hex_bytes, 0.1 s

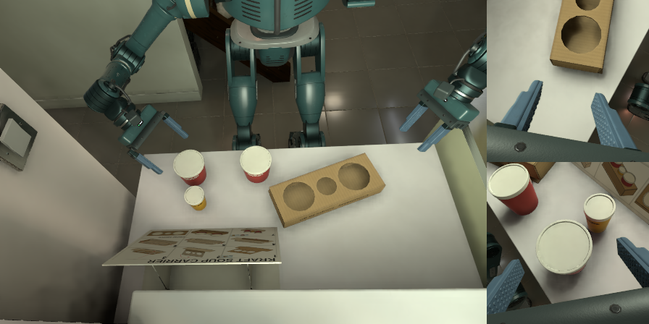R -251 680 411, 61 71 -34, -47 -1 -88, 110. L 348 644 401, -43 86 -29, -32 15 94, 59. Base. Camera 802, -8 88 48, 100 9 0

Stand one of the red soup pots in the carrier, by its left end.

8067F880680080080000080080080080080080077A800800800
